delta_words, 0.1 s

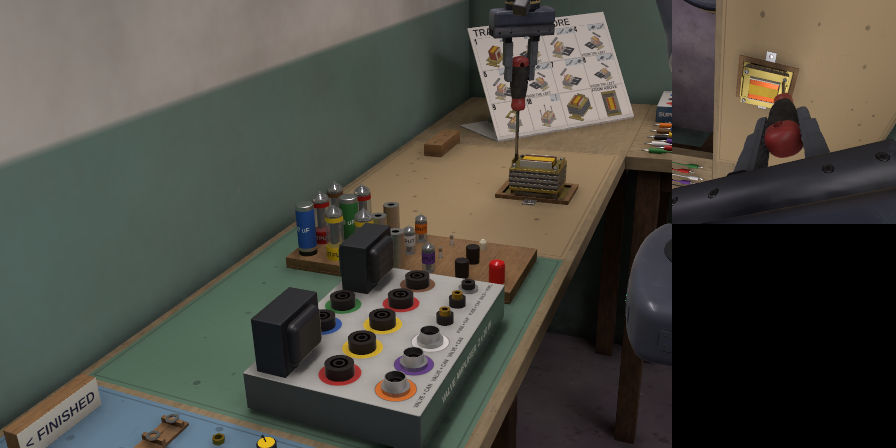R 329 282 1421, -1 100 3, -100 -1 -5, 31. Base. Camera 1329, -2 37 93, 100 7 0

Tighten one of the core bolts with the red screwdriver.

R left 3 down 9 cw 1 close 10 B500500500
